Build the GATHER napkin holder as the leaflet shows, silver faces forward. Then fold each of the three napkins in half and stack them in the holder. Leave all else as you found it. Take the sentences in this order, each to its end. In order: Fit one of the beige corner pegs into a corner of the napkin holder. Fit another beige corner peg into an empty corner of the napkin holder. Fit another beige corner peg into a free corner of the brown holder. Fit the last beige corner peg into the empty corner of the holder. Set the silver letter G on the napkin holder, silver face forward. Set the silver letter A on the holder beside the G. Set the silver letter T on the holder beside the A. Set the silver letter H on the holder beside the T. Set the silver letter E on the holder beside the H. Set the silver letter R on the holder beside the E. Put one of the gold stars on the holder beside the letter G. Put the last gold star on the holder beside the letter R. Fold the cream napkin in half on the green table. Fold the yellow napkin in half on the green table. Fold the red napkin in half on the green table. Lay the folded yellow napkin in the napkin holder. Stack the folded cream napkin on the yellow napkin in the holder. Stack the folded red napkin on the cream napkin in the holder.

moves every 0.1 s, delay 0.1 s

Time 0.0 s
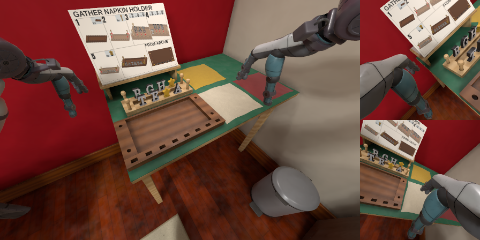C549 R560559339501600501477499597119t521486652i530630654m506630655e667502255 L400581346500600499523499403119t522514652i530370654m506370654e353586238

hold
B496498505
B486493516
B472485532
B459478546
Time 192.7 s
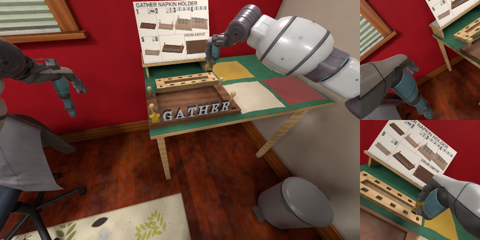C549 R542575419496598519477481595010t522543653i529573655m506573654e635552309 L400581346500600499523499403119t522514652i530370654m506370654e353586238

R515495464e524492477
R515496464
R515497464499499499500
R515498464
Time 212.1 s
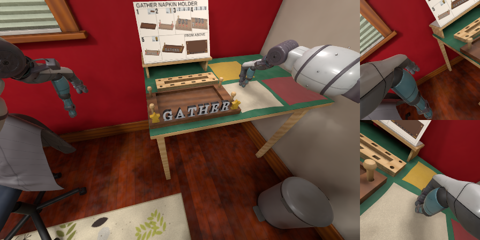C548 R597607421499600504477496597000t521546655i530562654m506561655e652555291 L400581346500600499523499403119t522514652i530370654m506370654e353586238

R500504501t501513496i499494499m500498499
Rt501513496m500498499
Rm500498499
hold
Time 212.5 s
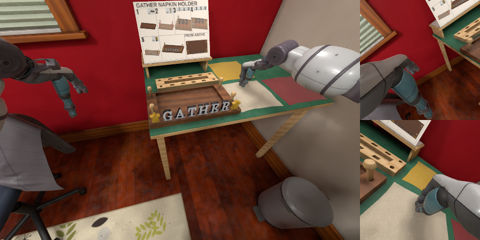C548 R597607421499600504477496597000t521548655i530561655m506560654e652555291 L400581346500600499523499403119t522514652i530370654m506370654e353586238

Ri500495498
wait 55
R501503501
R501502501
R501501501499500500500
R501500501
hold
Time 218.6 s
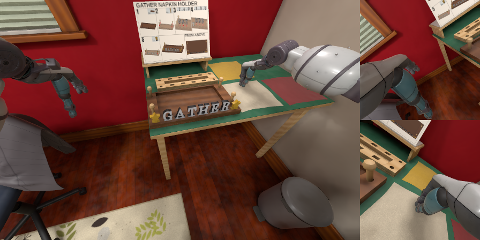C548 R597607421499600504477496597000t521548655i530560654m506559654e651555291 L400581346500600499523499403119t522514652i530370654m506370654e353586238

R500499500
hold
hold
R500500501499499499500
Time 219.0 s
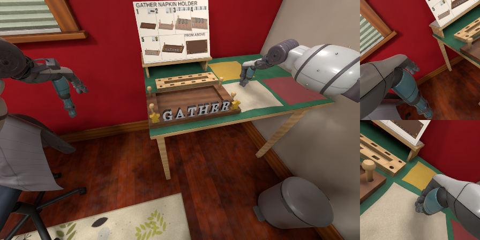C549 R597607421499600503477497597000t520548655i530560654m506559654e651555291 L400581346500600499523499403119t522514652i530370654m506370654e353586238

Rt502505498i500502501m500505501
R499500501499500500500t501492499i500514502m499515501
R499499501499500500500t501485499i501524501m499528503
R499498502t501481499i500522500m500519500
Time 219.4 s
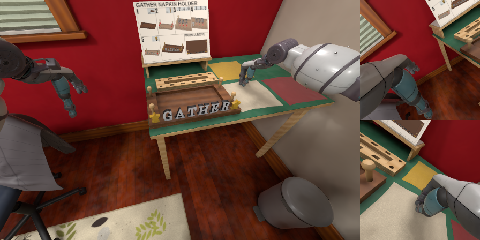C549 R597607421499600502477498597000t521548654i530565655m505565655e651555292 L400581346500600499523499403119t522514652i530370654m506370654e353586238

R499498502498500499500t500486500i500516500m501513499
R499499502i499507499
R499498502498500499500t500497500
R500499502
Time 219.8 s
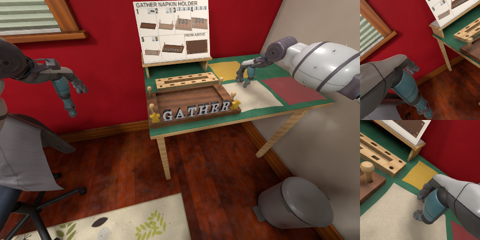C549 R596606422500600500477500597039t521528654i530588655m506588655e649555293 L400581346500600499523499403119t522514652i530370654m506370654e353586238

R499499502498500500500
hold
R499500501499500499500
R500500501499500499500
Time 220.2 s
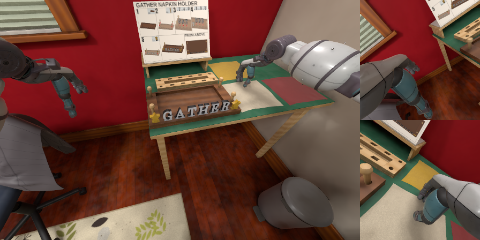C549 R596606423500600497477503597040t521528653i529588654m506588655e648555295 L400581346500600499523499403119t522514652i530370654m506370654e353586238

hold
R500500500
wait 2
R500501500
R500503500
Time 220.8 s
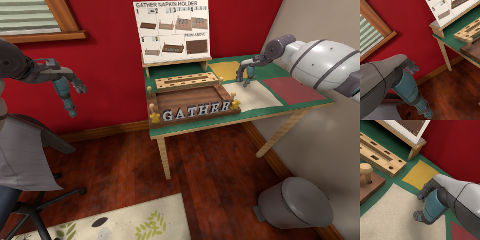C549 R596606423501600496477504597040t521528653i529588654m506588655e648555296 L400581346500600499523499403119t522514652i530370654m506370654e353586238

R500504500
R500504500
R500504500
R500504500
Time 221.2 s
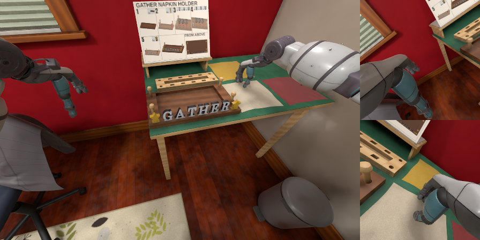C549 R596607423501600497477504597040t521528653i529588654m506588655e648555295 L400581346500600499523499403119t522514652i530370654m506370654e353586238

R500505500
hold
Ri501500501
Ri501501501
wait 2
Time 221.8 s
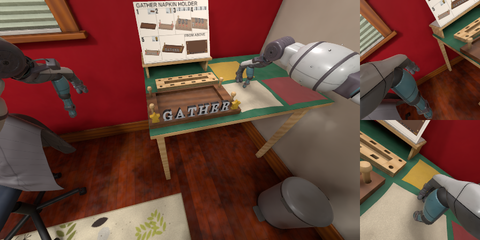C548 R596607423501600498477503597040t521528653i530587655m506588655e648556295 L400581346500600499523499403119t522514652i530370654m506370654e353586238

R500506499
hold
R500506499500500500500
R500506499501500500500
Ri500502500
hold
